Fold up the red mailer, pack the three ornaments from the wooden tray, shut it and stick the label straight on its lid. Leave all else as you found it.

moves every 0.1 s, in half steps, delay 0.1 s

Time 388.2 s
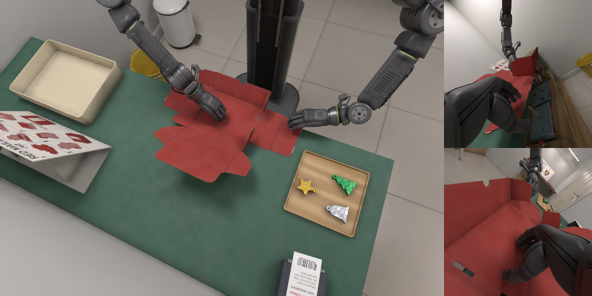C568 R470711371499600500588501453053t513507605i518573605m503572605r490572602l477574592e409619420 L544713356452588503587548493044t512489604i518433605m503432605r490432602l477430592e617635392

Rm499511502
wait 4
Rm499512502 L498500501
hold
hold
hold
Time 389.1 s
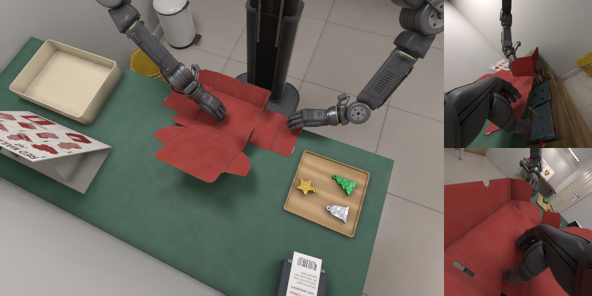C568 R470711371499600500588501453053t513507605i518572605m503572605r490572602l477574592e409619420 L544713356452588503587548493044t512489604i518433605m503432605r490432602l477430592e617635393

L490496497
L483490495e498504501
Rm500512502 L482476497e505498505
L488460499
L489442501
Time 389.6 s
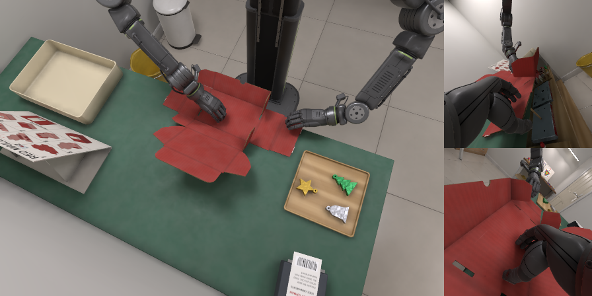C568 R470711371499600500588501453053t513507605i518572605m503572605r490572602l477574592e409619420 L542711356452587503587548493046t513490604i518433605m503432605r490432602l477430592e617635393

L486430504t499497500
L479420509
L472414513t498496500
Ri500498501 L462412516
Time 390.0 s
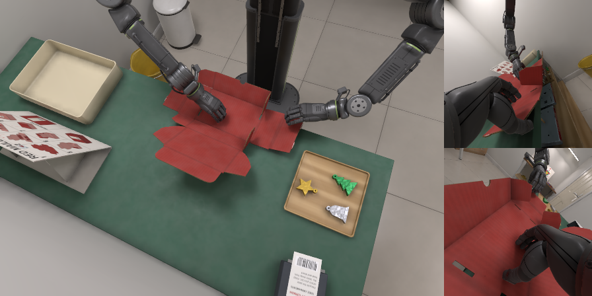C568 R470711371499600500588501453053t513507605i518572605m503572605r490572602l477574592e409620420 L540702357452588503587548493046t514491604i518433605m503432605r490432602l477430592e621629392

L455414521
L445420526t498496500
L439428531e505466474
Rm500512502 L432438535t499497500e498476470
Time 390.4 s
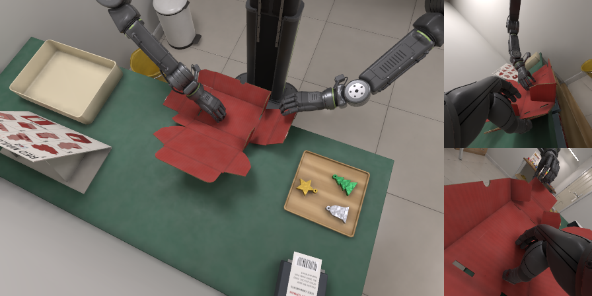C568 R469711371499600500588501453053t513507605i518572606m503572605r490572602l477574592e409619420 L534688360452588503588548493044t512489604i518433605m503432605r490432602l477430592e625621390

Ri500498500 L428446536
L423454539
L418462539t500498500
L423474539
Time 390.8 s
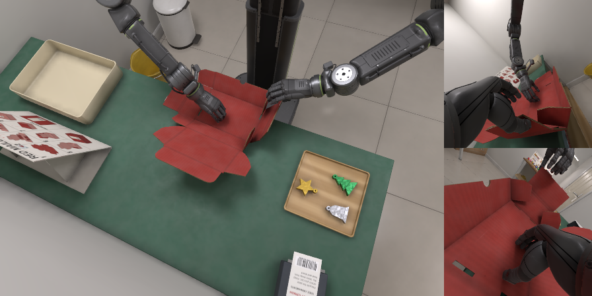C568 R469711371499600500588501453053t513507605i518572606m503572605r490572602l477574592e409619420 L523679365452588503588548493044t511488605i518433605m503432605r490432602l477430592e624618385

Ri500498500 L431484533t501498500
Ri500498499 L452490524t501499500
L476494512t502499500
L509500496
